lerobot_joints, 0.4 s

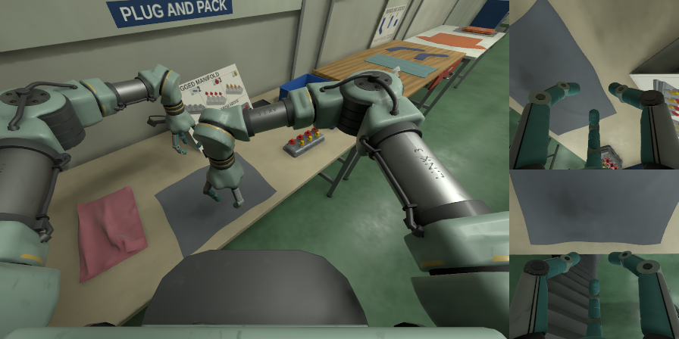R joints 98 2 -101 100 -112 93 -30, 403 77 148, 0 0 -100, 16 -99 0, 50, tips 0 -33 147, 28 16 147, -28 17 147. L joints 97 29 -108 62 -107 95 42, 634 254 149, 3 -1 -100, 77 64 1, 50, tips 0 33 147, 28 -16 147, -28 -16 147. Torso joints 390. Base. Head 0 48. Camera 105 1 602, 67 0 -75, 0 -100 0
{"right_j1.pos": 98.4, "right_j2.pos": 1.6, "right_j3.pos": -101.2, "right_j4.pos": 100.5, "right_j5.pos": -111.5, "right_j6.pos": 93.2, "right_j7.pos": -29.6, "right_grip.pos": 35, "right_thumb_x.pos": 0.0, "right_thumb_y.pos": -33.1, "right_thumb_z.pos": 146.8, "right_index_x.pos": 28.5, "right_index_y.pos": 16.4, "right_index_z.pos": 146.8, "right_middle_x.pos": -28.4, "right_middle_y.pos": 16.6, "right_middle_z.pos": 146.8, "left_j1.pos": 97.3, "left_j2.pos": 29.4, "left_j3.pos": -107.6, "left_j4.pos": 62.2, "left_j5.pos": -106.6, "left_j6.pos": 94.5, "left_j7.pos": 42.0, "left_grip.pos": 35, "left_thumb_x.pos": 0.0, "left_thumb_y.pos": 33.3, "left_thumb_z.pos": 146.9, "left_index_x.pos": 28.3, "left_index_y.pos": -16.3, "left_index_z.pos": 146.7, "left_middle_x.pos": -28.5, "left_middle_y.pos": -16.4, "left_middle_z.pos": 146.9, "t1.pos": 389.6, "forward.pos": 0.0, "left.pos": 0.0, "turn_left.pos": 0.0, "pan.pos": 0.0, "tilt.pos": 48.0}

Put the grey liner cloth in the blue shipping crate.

{"right_j1.pos": 90.4, "right_j2.pos": 0.8, "right_j3.pos": -106.9, "right_j4.pos": 98.8, "right_j5.pos": -118.0, "right_j6.pos": 87.1, "right_j7.pos": -26.4, "right_grip.pos": 35, "right_thumb_x.pos": 0.0, "right_thumb_y.pos": -33.1, "right_thumb_z.pos": 146.8, "right_index_x.pos": 28.2, "right_index_y.pos": 16.6, "right_index_z.pos": 146.7, "right_middle_x.pos": -28.4, "right_middle_y.pos": 16.7, "right_middle_z.pos": 146.8, "left_j1.pos": 88.8, "left_j2.pos": 27.1, "left_j3.pos": -107.2, "left_j4.pos": 57.4, "left_j5.pos": -107.3, "left_j6.pos": 88.1, "left_j7.pos": 43.0, "left_grip.pos": 36, "left_thumb_x.pos": 0.0, "left_thumb_y.pos": 33.7, "left_thumb_z.pos": 146.8, "left_index_x.pos": 27.9, "left_index_y.pos": -16.5, "left_index_z.pos": 146.3, "left_middle_x.pos": -28.6, "left_middle_y.pos": -16.5, "left_middle_z.pos": 147.0, "t1.pos": 389.5, "forward.pos": 0.1, "left.pos": -0.3, "turn_left.pos": 0.0, "pan.pos": 0.0, "tilt.pos": 48.0}
